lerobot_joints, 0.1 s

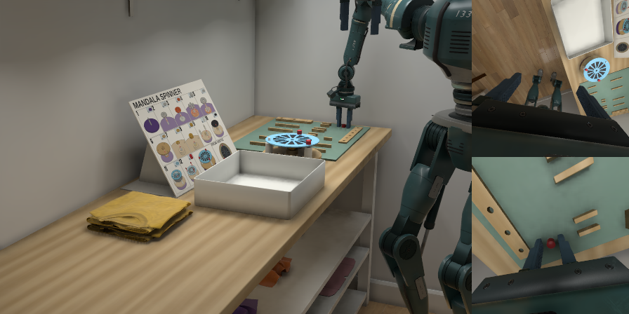R joints 45 113 -126 100 -60 12 -68, 4 -589 21, 0 -1 -100, 40 -92 1, 30. L joints 128 10 -110 62 -51 97 -132, 507 51 477, 0 0 -100, 0 -100 0, 110. Torso joints 446. Base. Camera 1766 1499 668, -50 -82 -28, -86 52 0
{"right_j1.pos": 44.8, "right_j2.pos": 113.4, "right_j3.pos": -126.4, "right_j4.pos": 99.9, "right_j5.pos": -60.0, "right_j6.pos": 11.9, "right_j7.pos": -68.2, "right_grip.pos": 28, "left_j1.pos": 127.9, "left_j2.pos": 9.5, "left_j3.pos": -110.3, "left_j4.pos": 62.1, "left_j5.pos": -51.4, "left_j6.pos": 97.2, "left_j7.pos": -131.7, "left_grip.pos": 100, "t1.pos": 445.7, "forward.pos": 0.0, "left.pos": 0.0, "turn_left.pos": 0.0}

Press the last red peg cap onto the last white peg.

{"right_j1.pos": 44.8, "right_j2.pos": 113.4, "right_j3.pos": -126.4, "right_j4.pos": 99.9, "right_j5.pos": -60.0, "right_j6.pos": 11.9, "right_j7.pos": -68.2, "right_grip.pos": 0, "left_j1.pos": 127.9, "left_j2.pos": 9.5, "left_j3.pos": -110.3, "left_j4.pos": 62.1, "left_j5.pos": -51.4, "left_j6.pos": 97.2, "left_j7.pos": -131.7, "left_grip.pos": 100, "t1.pos": 445.7, "forward.pos": -0.1, "left.pos": 0.1, "turn_left.pos": 0.0}
